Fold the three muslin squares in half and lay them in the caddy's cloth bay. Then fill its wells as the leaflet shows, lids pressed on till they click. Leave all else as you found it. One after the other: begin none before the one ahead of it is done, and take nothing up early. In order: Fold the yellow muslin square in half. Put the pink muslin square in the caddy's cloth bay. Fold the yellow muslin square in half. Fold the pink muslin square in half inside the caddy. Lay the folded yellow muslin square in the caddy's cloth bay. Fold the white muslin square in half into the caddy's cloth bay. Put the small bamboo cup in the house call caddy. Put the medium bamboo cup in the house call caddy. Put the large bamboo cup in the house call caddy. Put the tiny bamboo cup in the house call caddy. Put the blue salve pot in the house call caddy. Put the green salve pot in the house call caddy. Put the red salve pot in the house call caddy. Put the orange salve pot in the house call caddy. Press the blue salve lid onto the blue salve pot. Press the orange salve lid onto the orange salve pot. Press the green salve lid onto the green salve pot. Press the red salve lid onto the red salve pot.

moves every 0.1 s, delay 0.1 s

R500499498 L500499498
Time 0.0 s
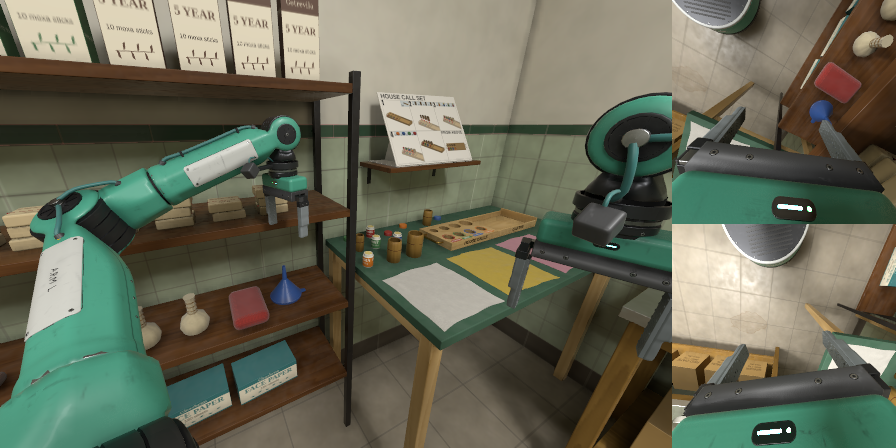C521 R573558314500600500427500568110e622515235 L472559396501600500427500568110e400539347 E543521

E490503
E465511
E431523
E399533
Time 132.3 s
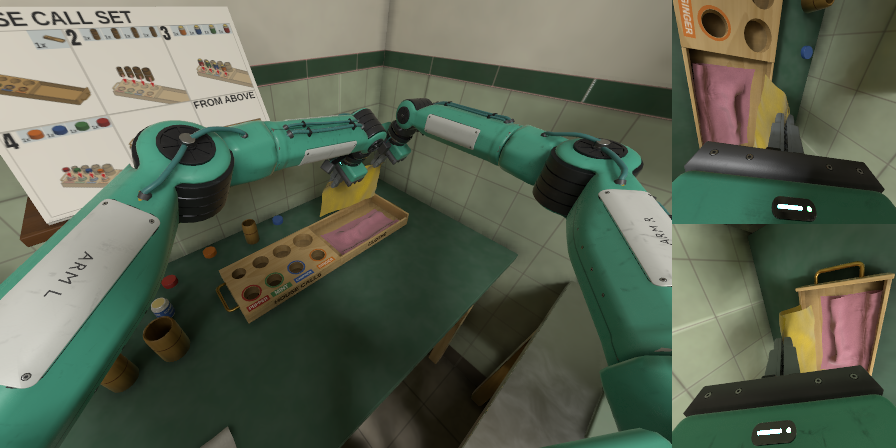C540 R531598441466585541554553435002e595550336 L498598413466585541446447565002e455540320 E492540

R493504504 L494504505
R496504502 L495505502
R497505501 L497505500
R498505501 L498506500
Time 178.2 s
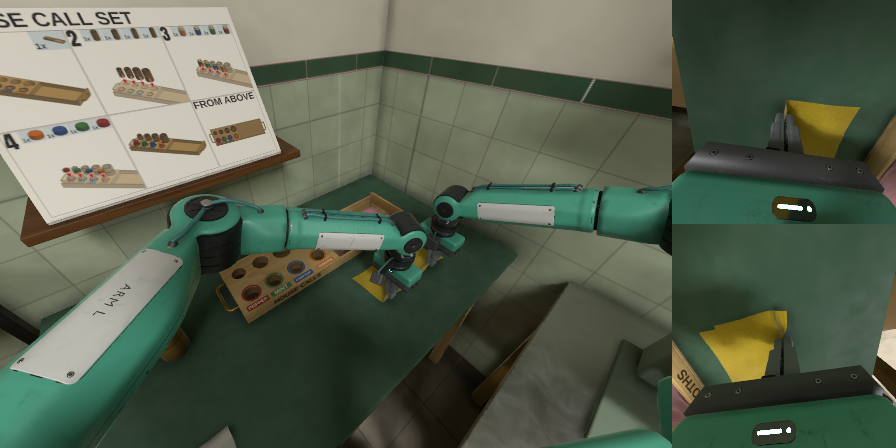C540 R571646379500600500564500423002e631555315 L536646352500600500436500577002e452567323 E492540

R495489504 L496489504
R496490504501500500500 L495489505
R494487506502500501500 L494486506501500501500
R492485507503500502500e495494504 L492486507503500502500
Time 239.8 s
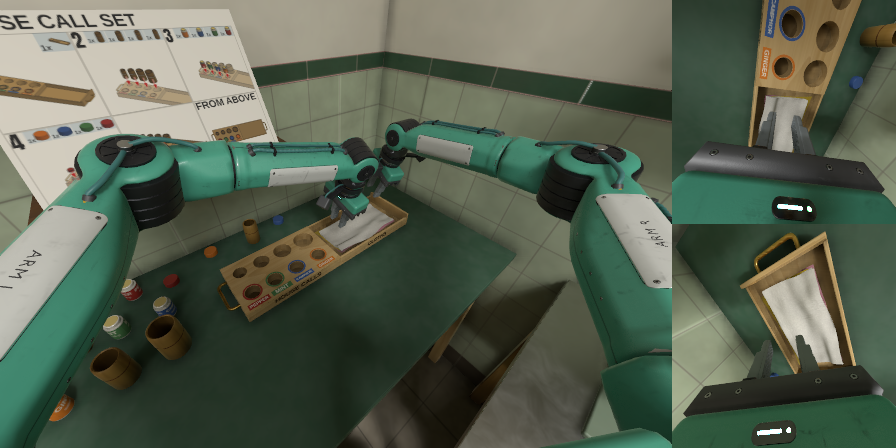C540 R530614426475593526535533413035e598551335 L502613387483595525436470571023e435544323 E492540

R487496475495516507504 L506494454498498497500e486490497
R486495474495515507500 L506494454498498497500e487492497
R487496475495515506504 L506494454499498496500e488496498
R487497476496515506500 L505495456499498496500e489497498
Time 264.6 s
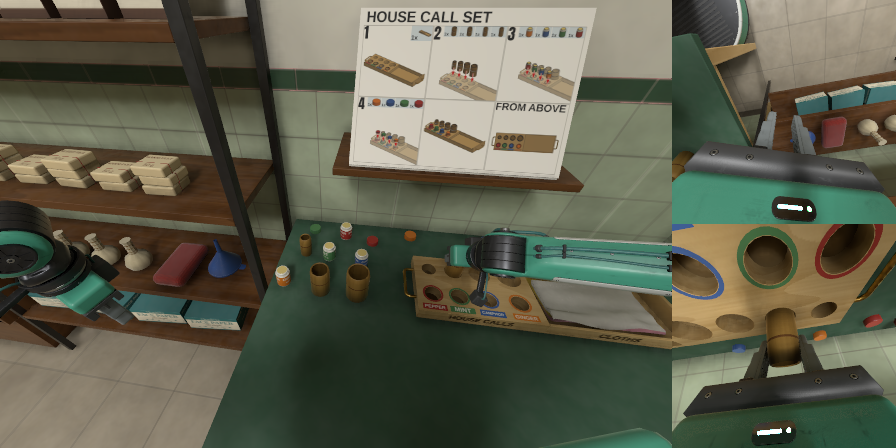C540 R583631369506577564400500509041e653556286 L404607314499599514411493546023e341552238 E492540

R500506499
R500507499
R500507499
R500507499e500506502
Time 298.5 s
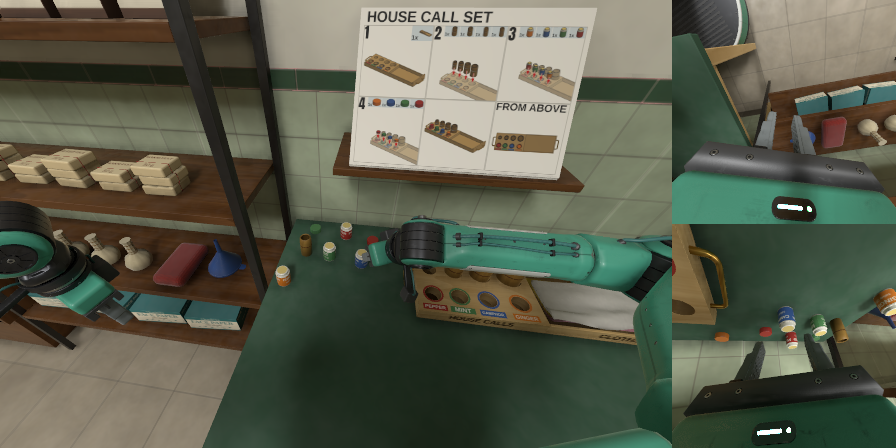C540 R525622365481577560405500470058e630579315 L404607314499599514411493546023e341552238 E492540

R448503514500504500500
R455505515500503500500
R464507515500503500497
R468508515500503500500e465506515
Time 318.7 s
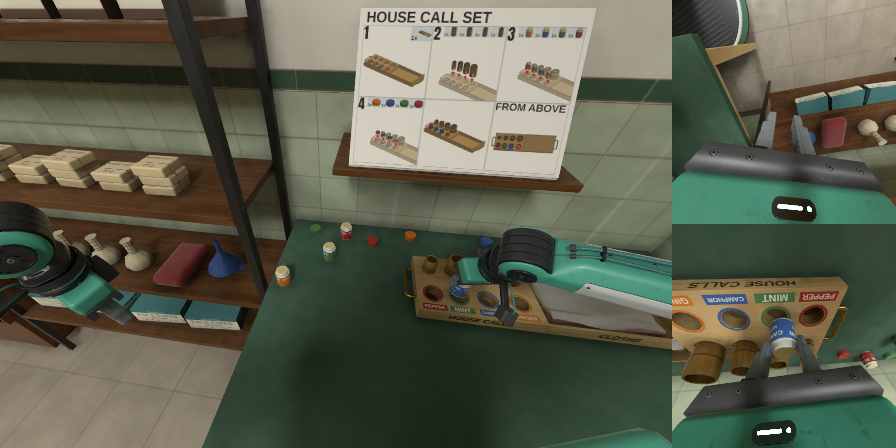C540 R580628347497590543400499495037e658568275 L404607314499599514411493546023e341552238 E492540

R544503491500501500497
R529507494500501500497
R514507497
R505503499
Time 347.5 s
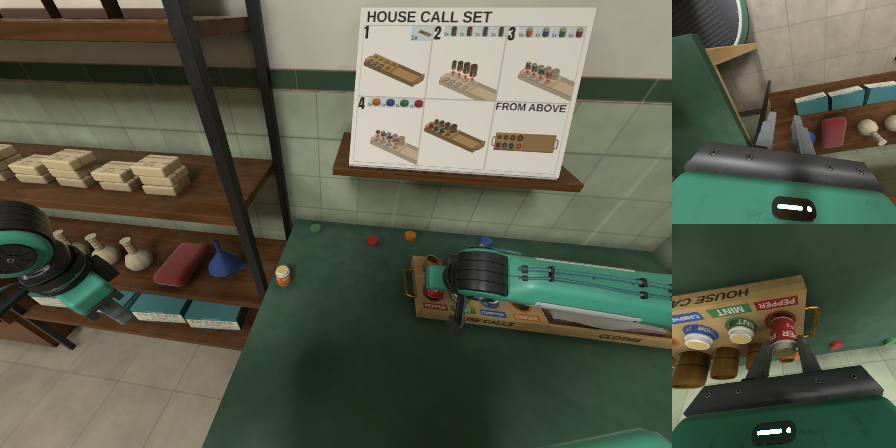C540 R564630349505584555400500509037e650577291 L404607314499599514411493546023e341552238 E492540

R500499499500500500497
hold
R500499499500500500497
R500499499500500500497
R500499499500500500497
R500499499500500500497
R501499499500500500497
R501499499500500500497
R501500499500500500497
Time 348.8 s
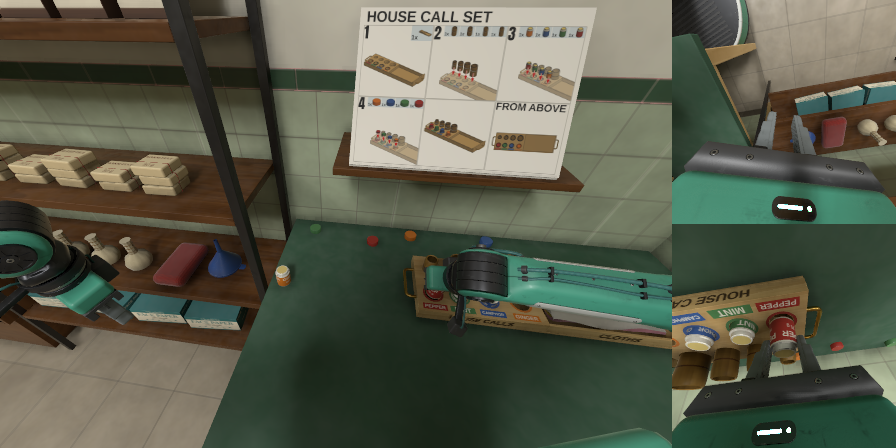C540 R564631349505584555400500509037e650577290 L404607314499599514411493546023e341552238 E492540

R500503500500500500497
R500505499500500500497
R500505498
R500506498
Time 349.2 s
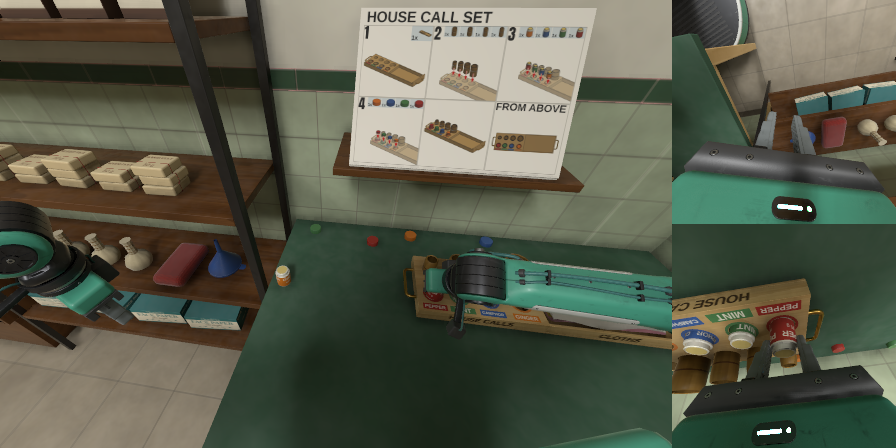C540 R564633349505583555400500509037e650577290 L404607314499599514411493546023e341552238 E492540

R500506498
R500505498
R500505498
R500506498
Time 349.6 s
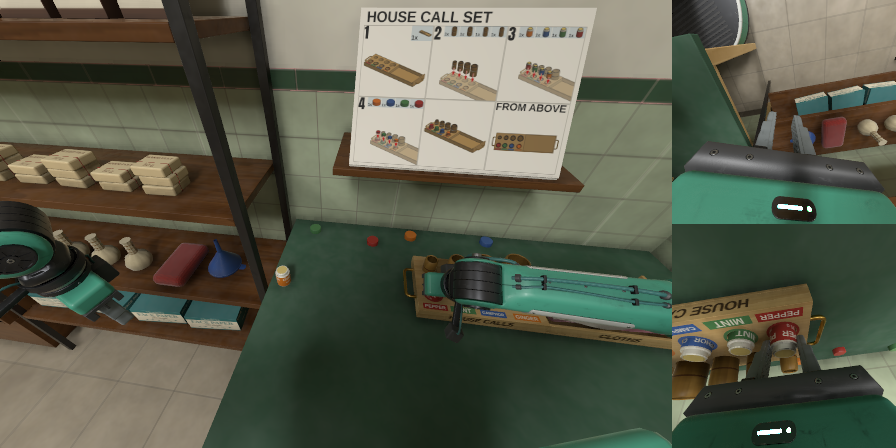C540 R564636349505583555400500509037e650579290 L404607314499599514411493546023e341552238 E492540

R500506498
hold
R500501498499500500497
R500499498500500500497
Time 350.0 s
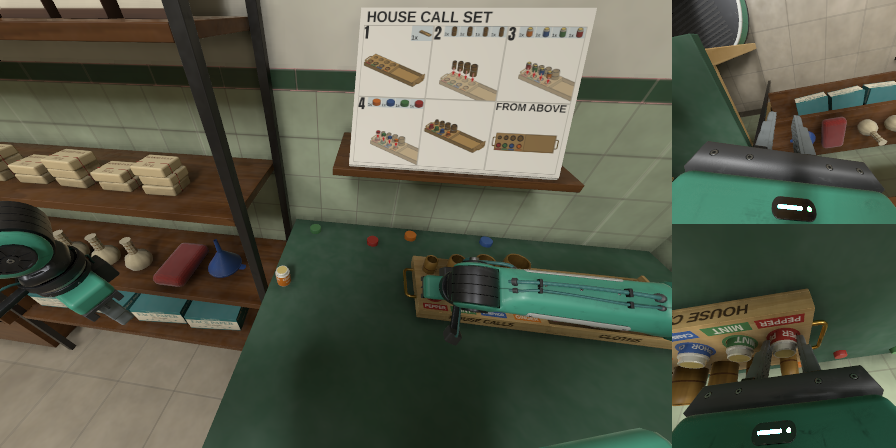C540 R564638349505583555400500509037e649580290 L404607314499599514411493546023e341552238 E492540

R500499498500500500497
hold
R500499498499500501497
R500499498499500501497
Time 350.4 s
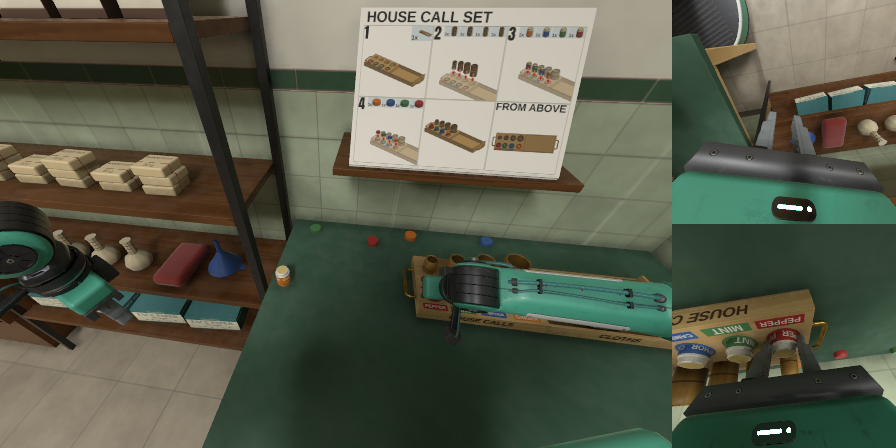C540 R564638349505583555400500509037e649580291 L404607314499599514411493546023e341552238 E492540

R500499498500500500500
hold
hold
R500499498500500500510
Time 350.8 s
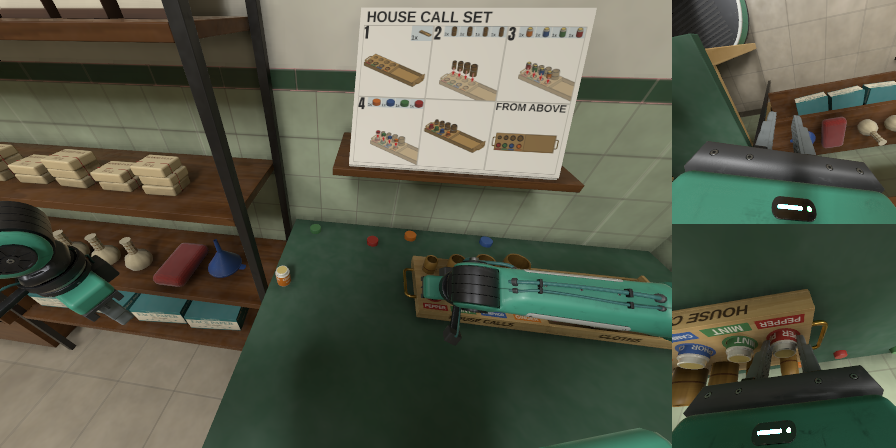C540 R564638349505583555400500509037e649580290 L404607314499599514411493546023e341552238 E492540

hold
hold
hold
R501498499
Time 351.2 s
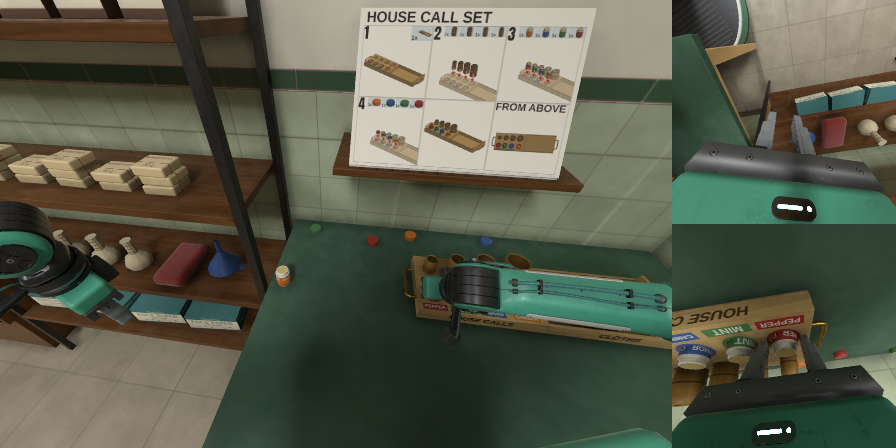C540 R564638349505583555400500509047e649580291 L404607314499599514411493546023e341552238 E492540

R500493496
R500486491
R499478487
R499475485
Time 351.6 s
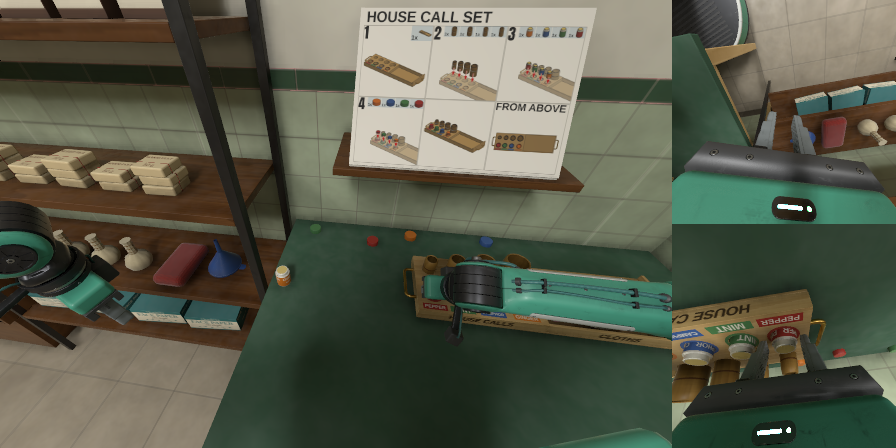C540 R564636347505583555400500509047e650579290 L404607314499599514411493546023e341552238 E492540

R499483490
R500493496
hold
hold
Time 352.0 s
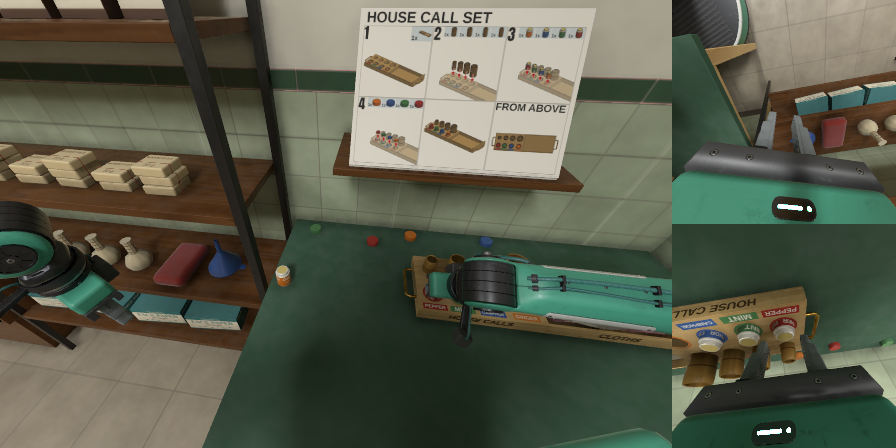C540 R564629343505583555400500509047e651577289 L404607314499599514411493546023e341552238 E492540

hold
hold
R500500499
R499500499
hold
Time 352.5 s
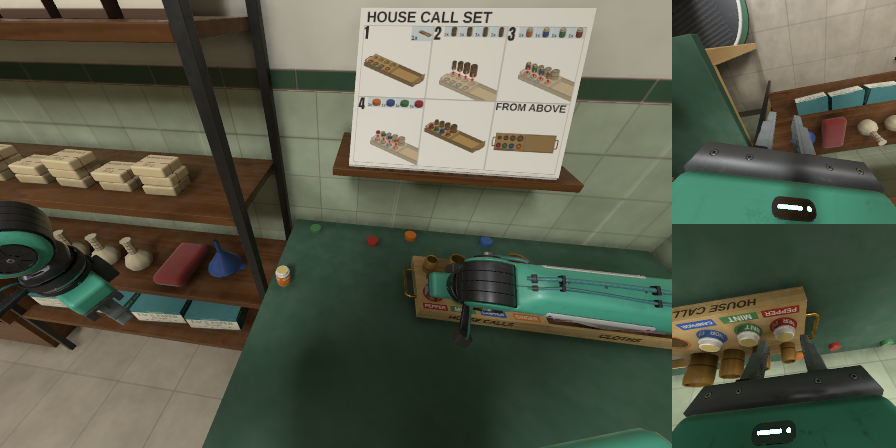C540 R564629343505583555400500509047e651577289 L404607314499599514411493546023e341552238 E492540

hold
hold
R480498505498497500500e486504523
R460497511497495500500
R449496515497494500500
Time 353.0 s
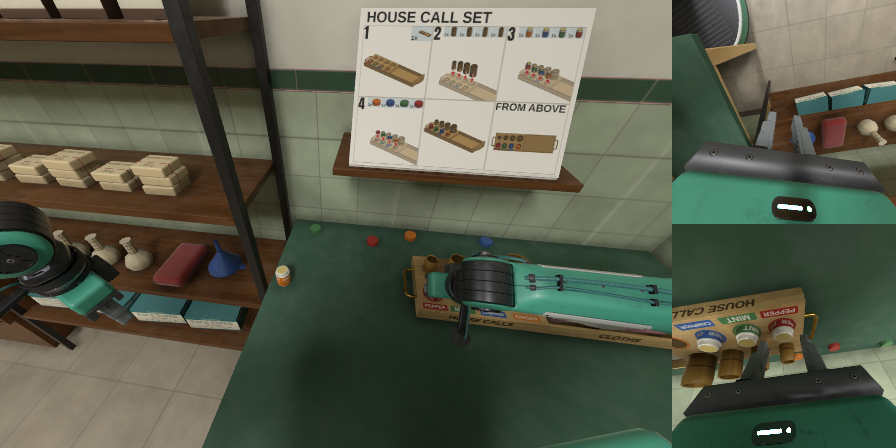C540 R561629344504584554400500508047e648577293 L404607314499599514411493546023e341552239 E492540

R449497514497494500500
R451496513497493500500
R451496512497493501503e458506538
R451499510498494501500
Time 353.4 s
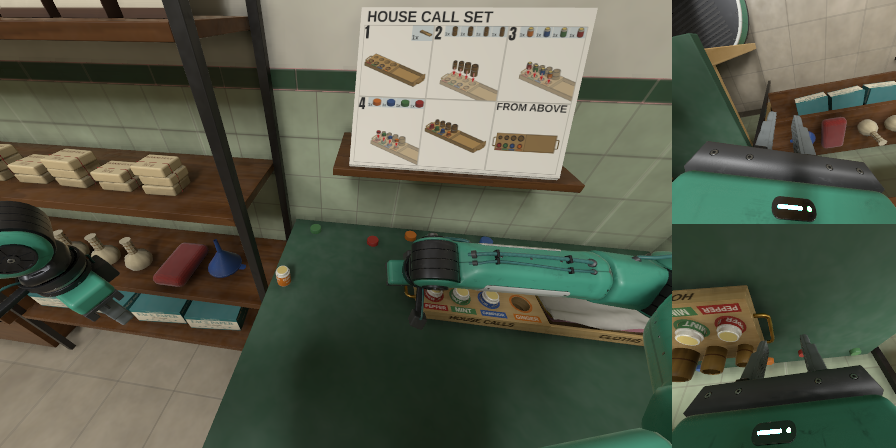C540 R540628350500587550400500499047e632584312 L404607314499599514411493546023e341552238 E492540

R451502507498494500503
R451504505498494500500
R451504505498494500500
R451504505499494500500e455505522
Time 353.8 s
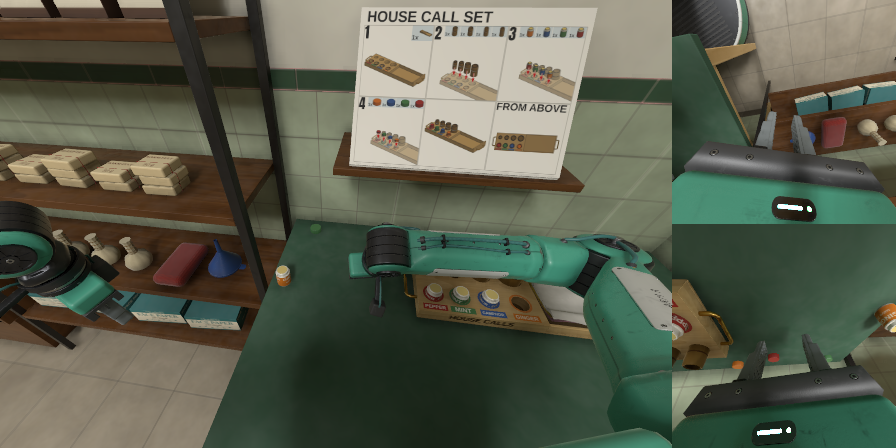C540 R519628354495588547401500490052e614587325 L404607314499599514411493546023e341552238 E492540

R452504505499494500505e456504519
R451504505498494500500e455503517
R451504506498495500500e455505514
R452503506499495501500e456504511
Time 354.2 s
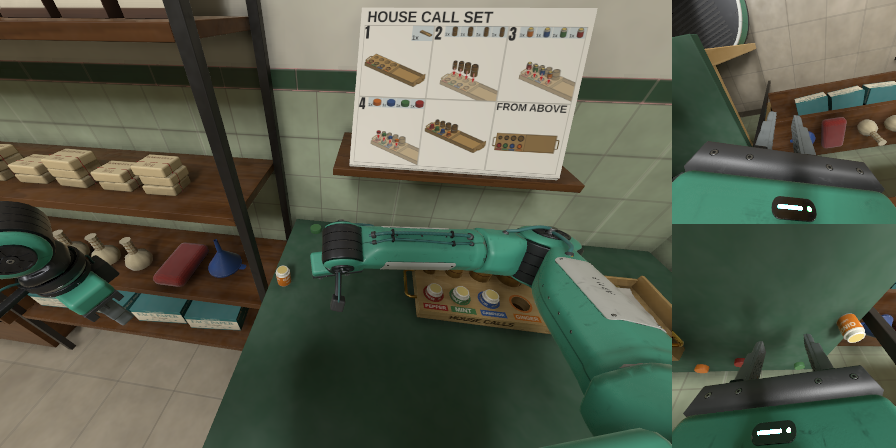C540 R498631356492590544402500481057e595589333 L404607314499599514411493546023e341552238 E492540

R453503505499494501500e457502509
R459502504499495500500e462500507
R466501504500496500503e468499505
R470500504500496501500
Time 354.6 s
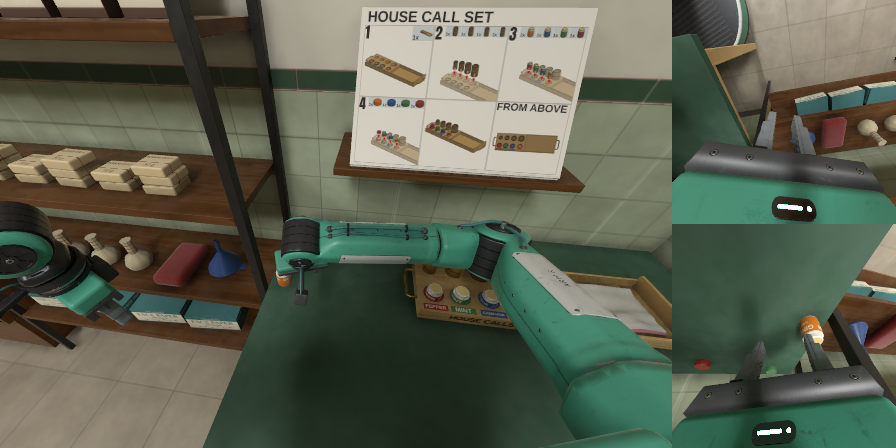C540 R478632359489591541403500474057e577590337 L404607314499599514411493546023e342552238 E492540

R472499504500496501500
R483499502
hold
R501499499
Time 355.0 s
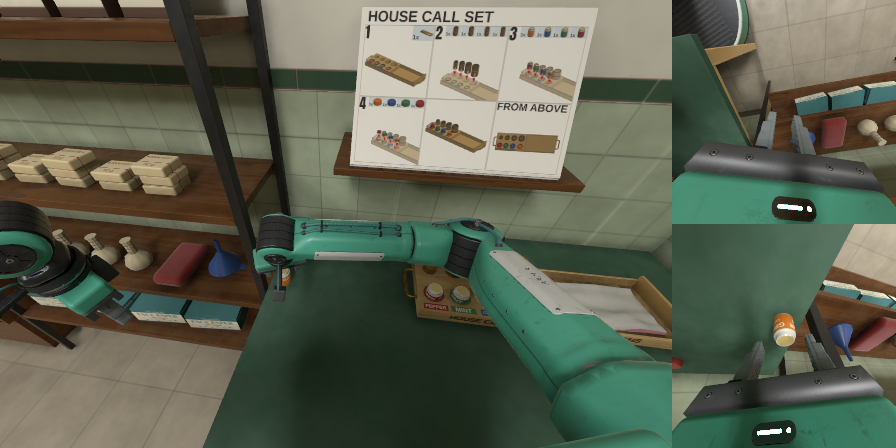C540 R467632360487591540405500470060e567589338 L404607314499599514411493546023e342552238 E492540

hold
hold
hold
hold
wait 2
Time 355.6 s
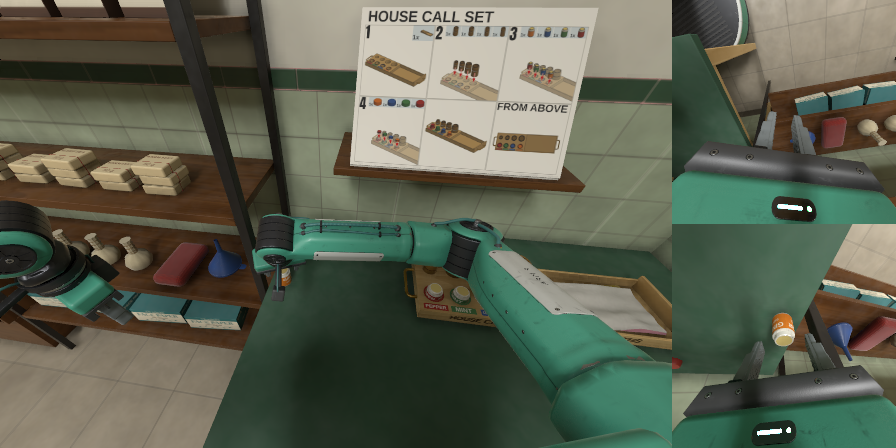C540 R467632360487591540405499470060e567590338 L404607314499599514411493546023e342552238 E492540

hold
hold
R502499499
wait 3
R500504502
R499509504
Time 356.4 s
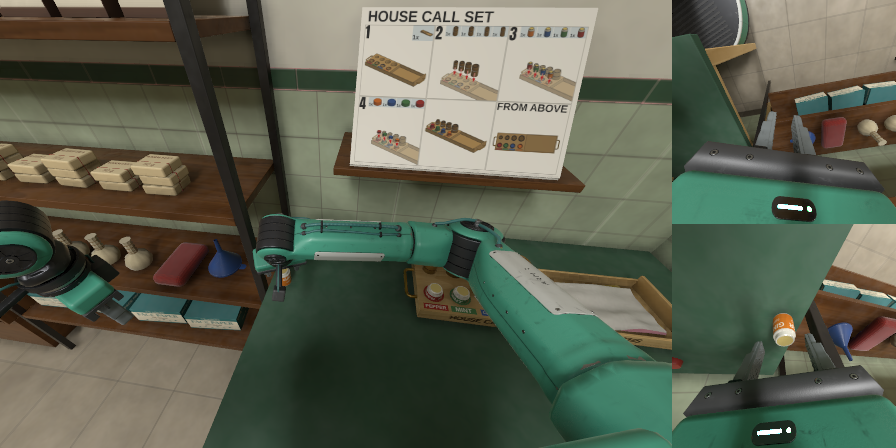C540 R467632360487591540405499470060e567590338 L404607314499599514411493546023e342552238 E492540

R499512505
R499512506
R498512506
R499511505
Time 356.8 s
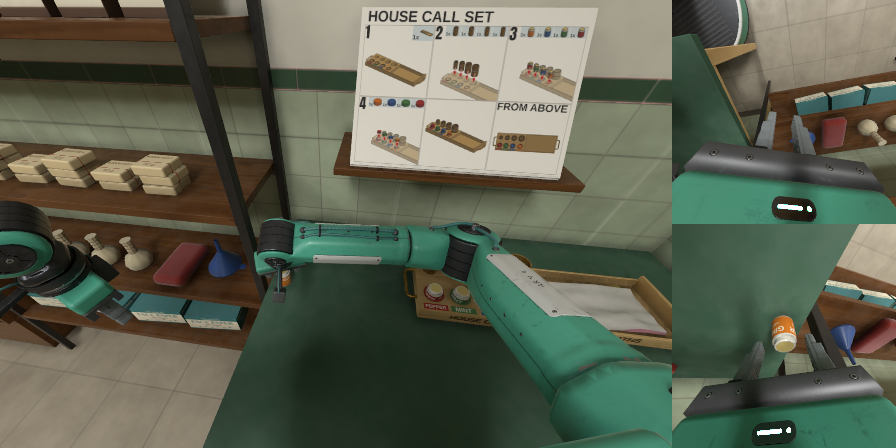C540 R466637363487591540405500470060e567592337 L404607314499599514411493546023e342552238 E492540

R500507503
hold
hold
hold
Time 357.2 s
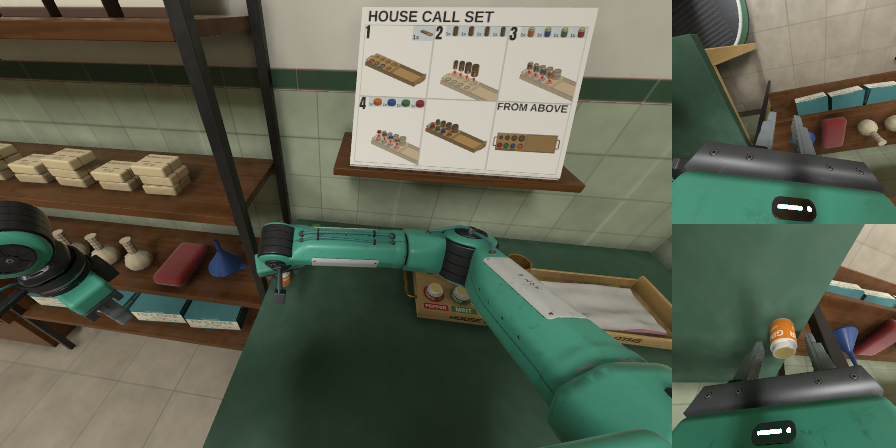C540 R465641364487591540405499470060e566593337 L404607314499599514411493546023e342552238 E492540

R501499499500500500497
hold
R501499500500500500497
hold
R501499499501500500497
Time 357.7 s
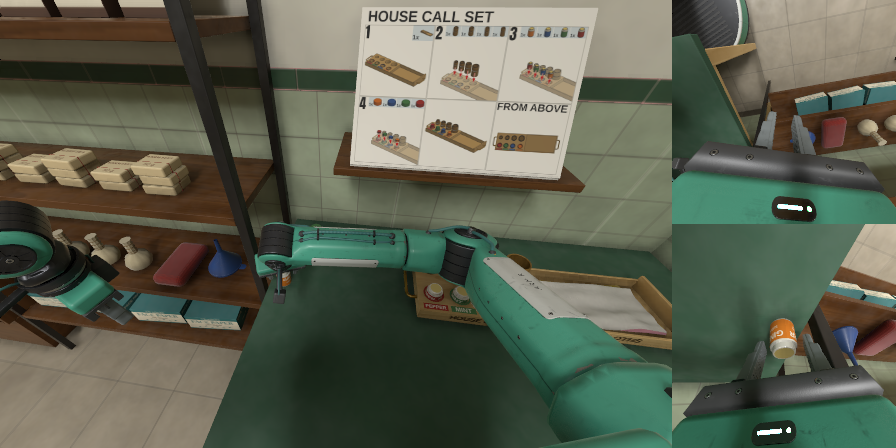C540 R465641364487591540405500470054e566593337 L404607314499599514411493546023e342552238 E492540

hold
R501499499500500500497
hold
R501499499500500500497
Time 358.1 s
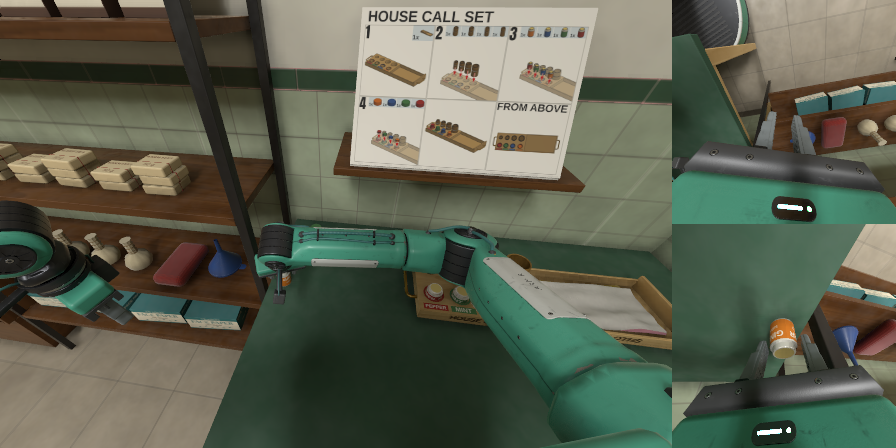C540 R465641364487590541405500470048e566593337 L404607314499599514411493546023e342552238 E492540

hold
R501499499500500500497
hold
R501499499500500500497
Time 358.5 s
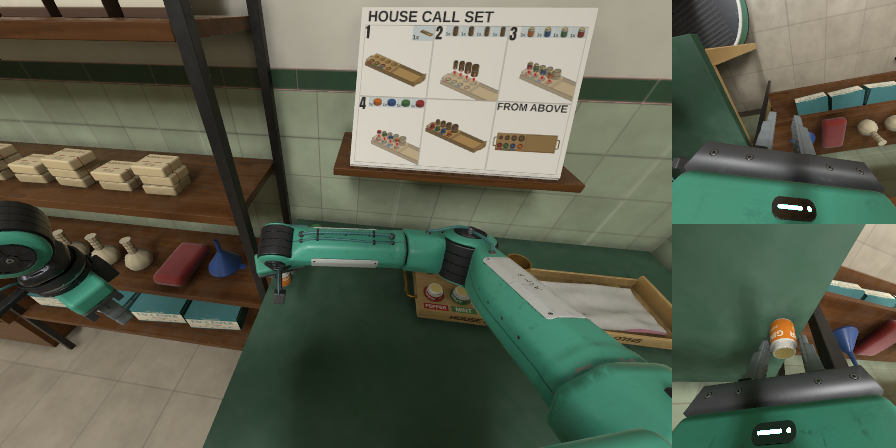C540 R465641364487590541405500470042e566593337 L404607314499599514411493546023e342552238 E492540

hold
R501499499500500501497
hold
R501499500500500500497
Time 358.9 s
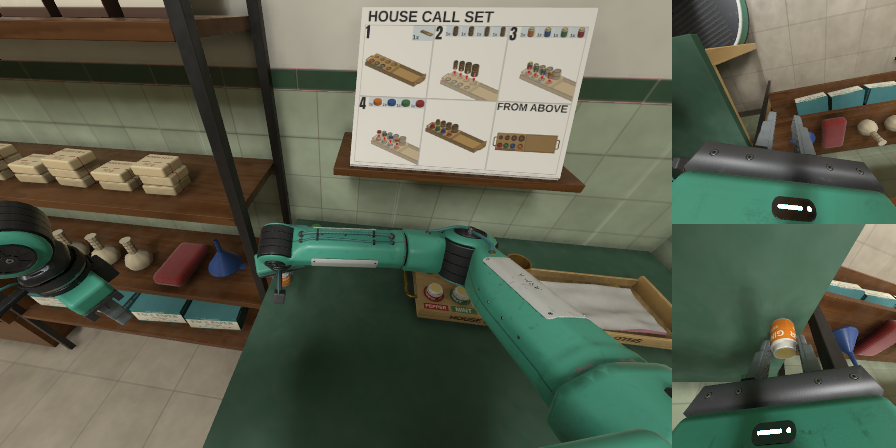C540 R465641364487590541405500470038e566593337 L404607314499599514411493546023e342552238 E492540

hold
R501499499500500500497
R501499499500500500497
R501499499500500500497
R501499499500500500497
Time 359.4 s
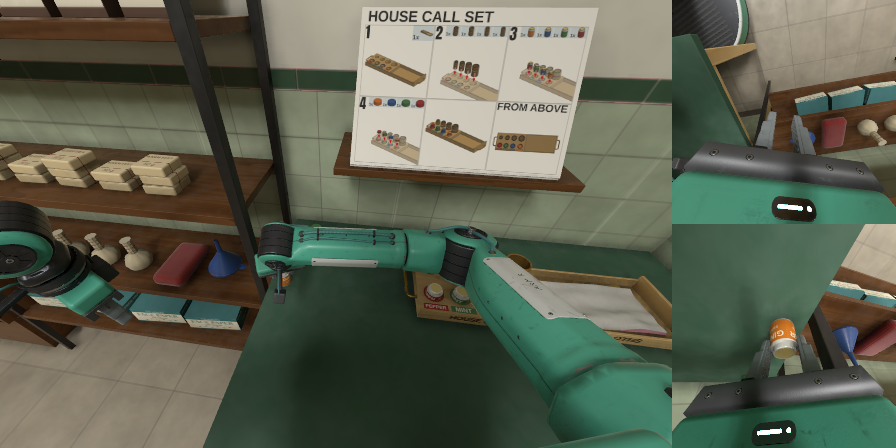C540 R465641364487591540405500470037e566593337 L404607314499599514411493546023e342552238 E492540

R501499499500500500497
R503494498500500500497
R507486496500500500497e506493502
R515481495500500501497e514489503
R525481494500501501497
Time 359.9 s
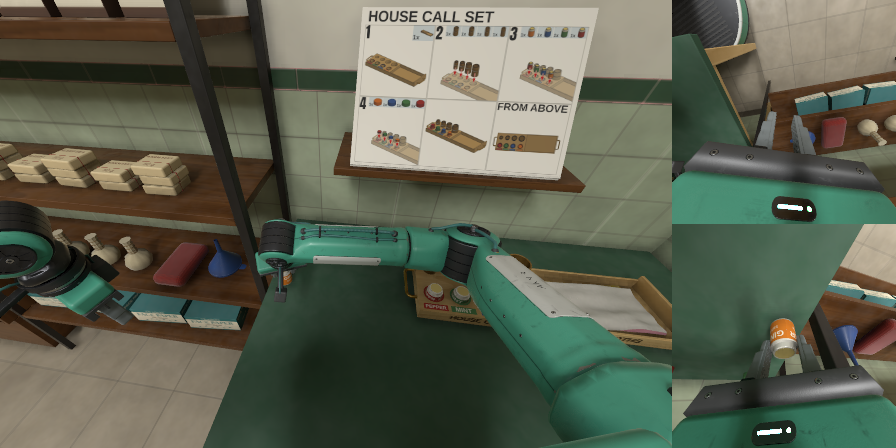C540 R467638363487591540405500470037e567592337 L404607313499599514411493546023e342552238 E492540

R532483494500502500497
R534485494500502500497
R533486494500501500497
R533485494500501500497
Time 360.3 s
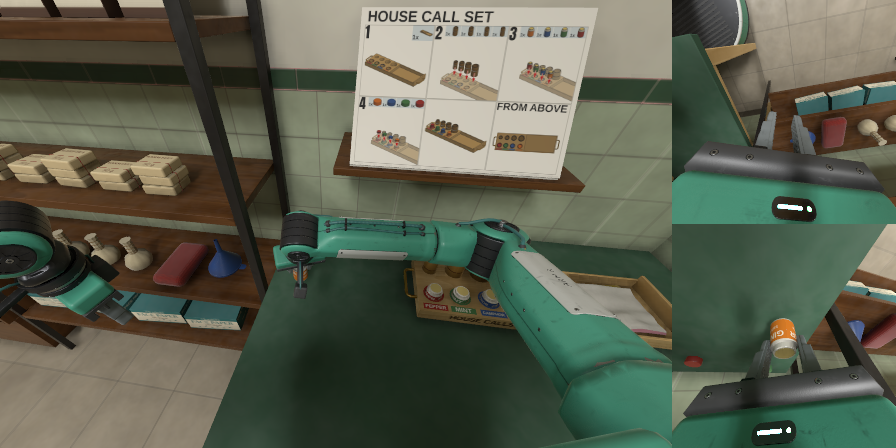C540 R480631361487590541404499472037e578589337 L404607314499599514411493546023e341552238 E492540

R537487493500502500497e532491495
R545491492500503499497
R551494492500503499497
R552495492500503500497
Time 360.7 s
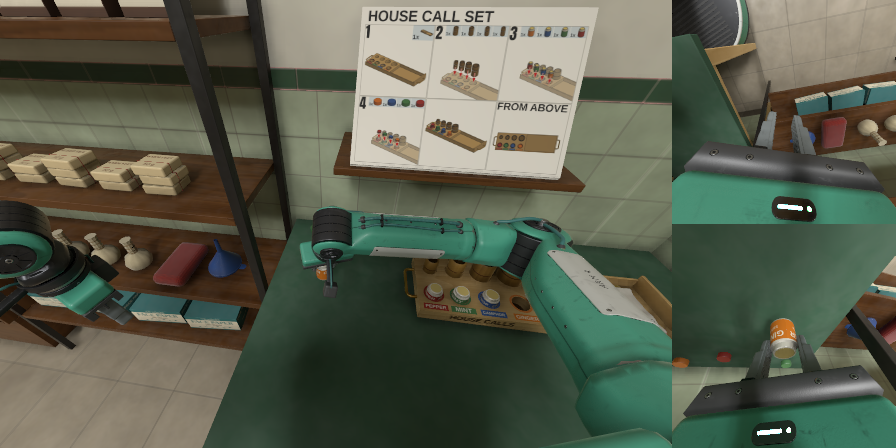C540 R496626359489590541403500475037e593586335 L404607314499599514411493546023e342552238 E492540

R552495492500503500497
R552495491500503500497e547492477
R551495491500503500497e548491474
R551495492500503500497e546490471
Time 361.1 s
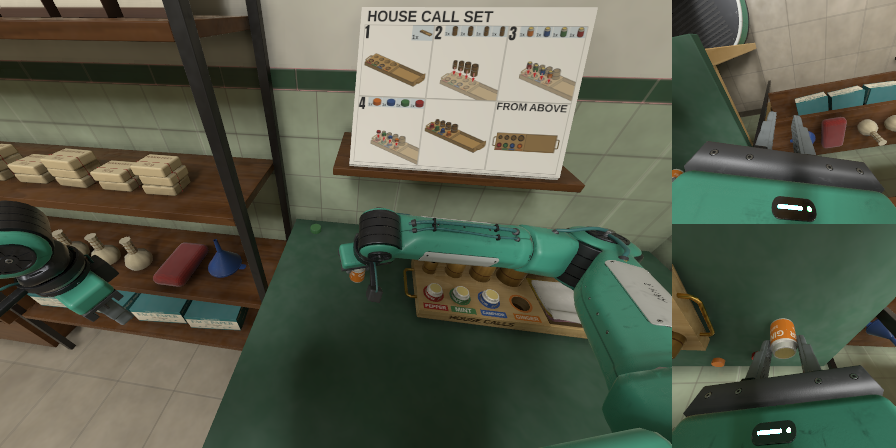C540 R518625355490590542402499479037e613585326 L404607314499599514411493546023e341552238 E492540

R552495492500503500497e544489468
R551494492500503500497
R551494492500502500497
R551495492500502499497
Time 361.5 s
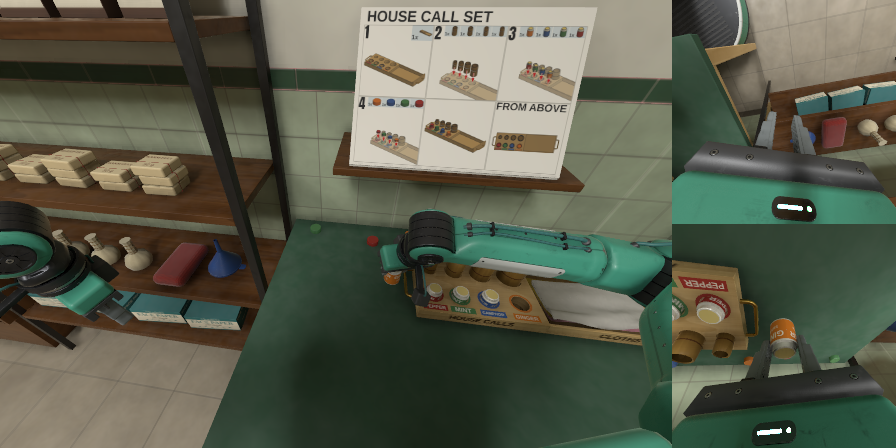C540 R539623353492590542402499483037e632580313 L404607314499599514411493546023e341552238 E492540

R551496491500503499497
R552498491500503500500
R551499491500503500497
R552499492500503500497
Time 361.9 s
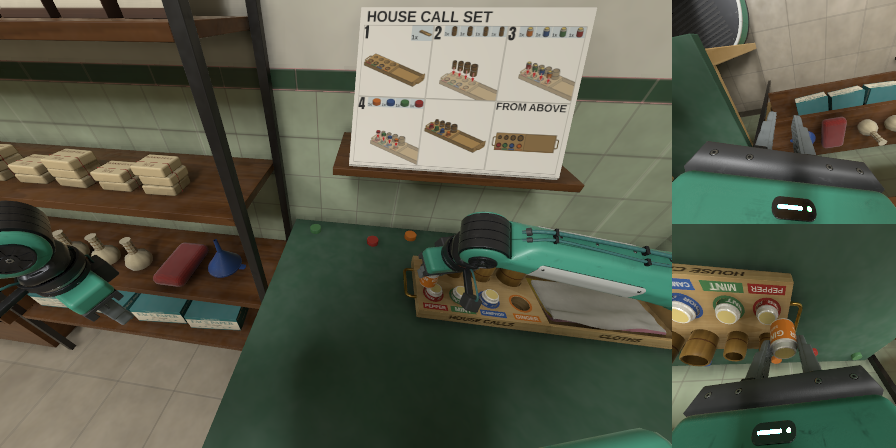C540 R561622349494590542401499486037e649574294 L404607314499599514411493546023e341552238 E492540

R552499492500502500497
R552499491500502499497
R552499491500503499497
R552498492500503500500
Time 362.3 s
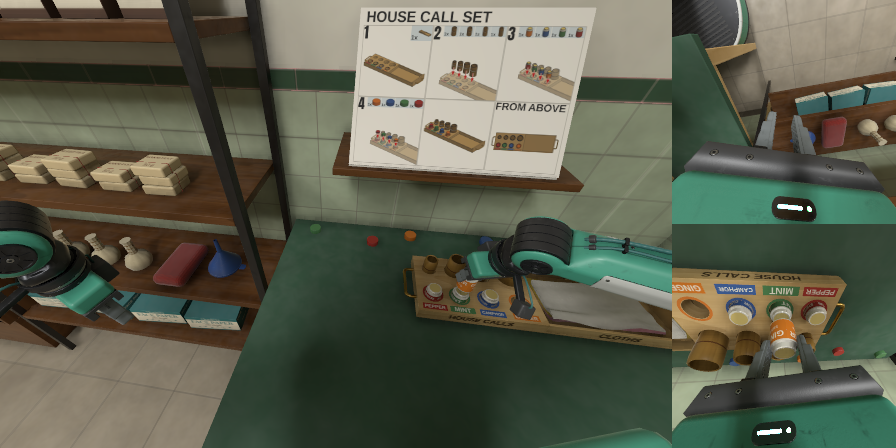C540 R582622346495590542401500490037e659566271 L404607314499599514411493546023e341552238 E492540

R551499492500502500497
R552499492500502500497
R544501492500502500497e502487465
R532504494500502500497
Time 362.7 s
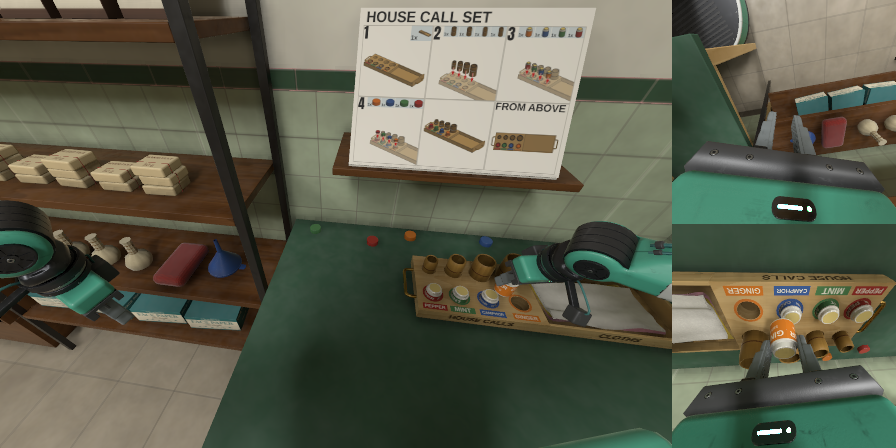C540 R604622344497591542400499493037e663556251 L404607314499599514411493546023e341552238 E492540

R522507496501502499500
R520508497500502499500
R515508497
R508509497
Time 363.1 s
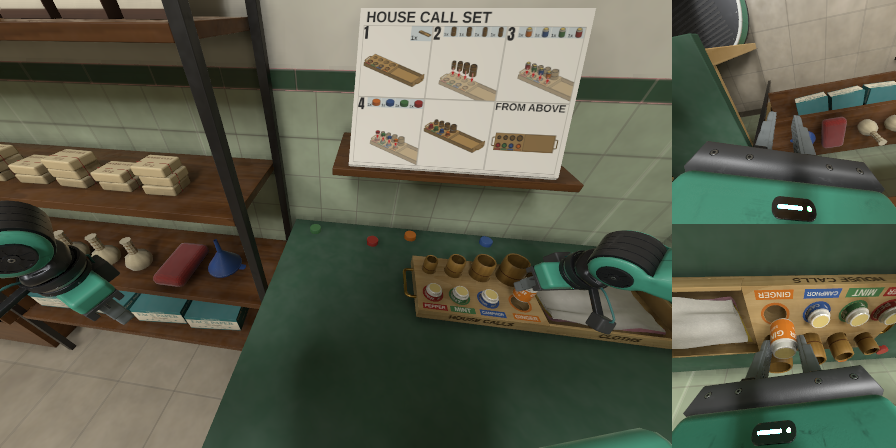C540 R614625342498590543400500496037e663553243 L404607314499599514411493546023e341552238 E492540

R503510498
R501510499
R500508499
hold
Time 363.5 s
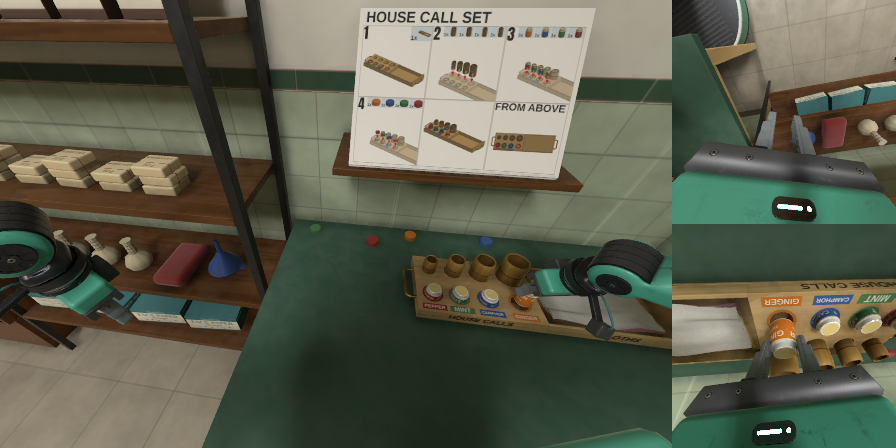C540 R615630342498591542400500496037e663553242 L404607314499599514411493546023e341552238 E492540

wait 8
R499499499
hold
hold
hold
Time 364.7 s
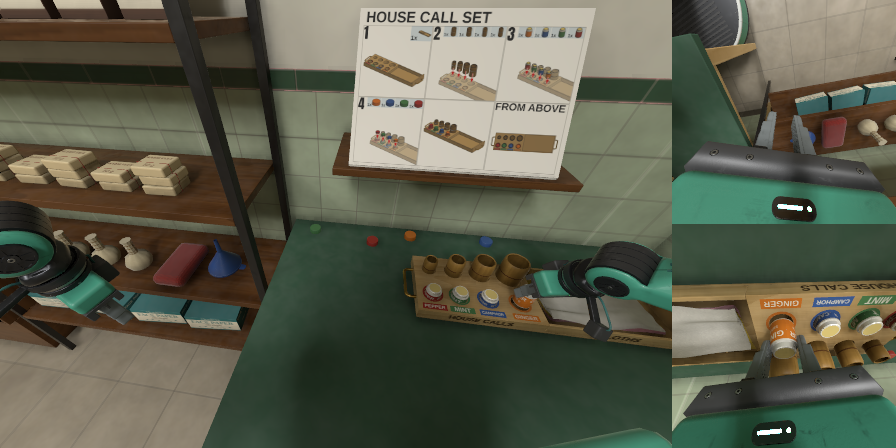C540 R615631342498591542400500496037e663553243 L404607314499599514411493546023e341552238 E492540

R500500499
R500501499
R500502499
R500504499
R500505499
